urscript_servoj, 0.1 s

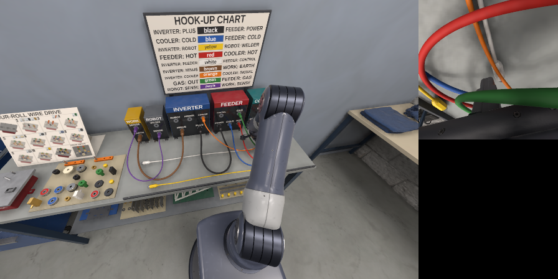R joints 20 51 85 -36 41 95, 514 -255 37, 2 -42 -91, 100 4 0, 0. Torso joints 574. Base. Head -8 48. Camera 20 142 718, 66 -9 -74, -14 -99 0
servoj([0.3473, 0.8920, 1.4752, -0.6345, 0.7079, 1.6611])
rq_move(255)
set_torso([0.574])
set_base([0.000, 0.000, 0.0000])
set_head([-0.1400, 0.8368])

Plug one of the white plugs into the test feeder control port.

servoj([0.3486, 0.9120, 1.4331, -0.6185, 0.7274, 1.6386])
rq_move(223)
set_base([0.000, 0.000, 0.0001])
